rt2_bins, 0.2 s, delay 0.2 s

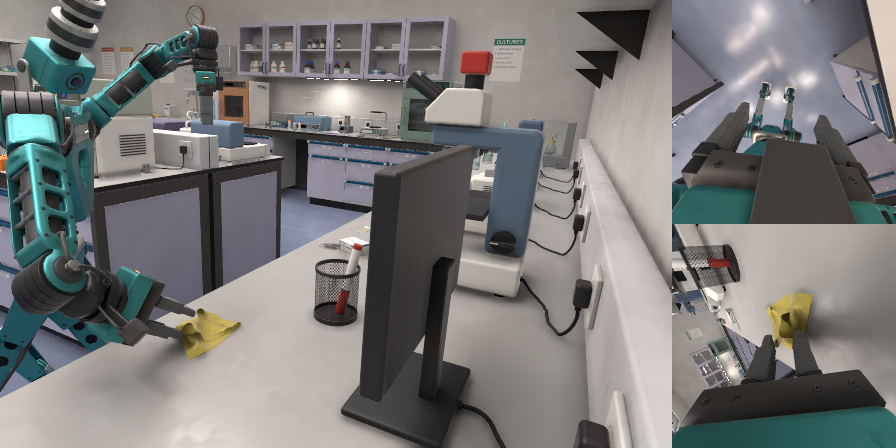R 336 -643 37, 68 47 -57, -47 -33 -82, 27. L 410 -11 316, 0 0 -100, 0 -100 0, 94. Camera 363 -1320 388, 31 91 -27, 95 -30 5

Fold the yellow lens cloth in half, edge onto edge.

0 128 128 130 128 128 128 215 128 128 128 128 128 128 0
